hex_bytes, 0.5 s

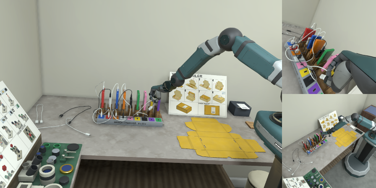R 120 554 1301, -22 97 4, -48 -14 87, 0, tips 16 38 106, 20 47 107, 6 44 67. Base. Camera 707, 4 37 93, 100 -10 0

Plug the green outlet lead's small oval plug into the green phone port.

A1199C4898EA8017E5FFF80080080080080080080180E7D4800800802
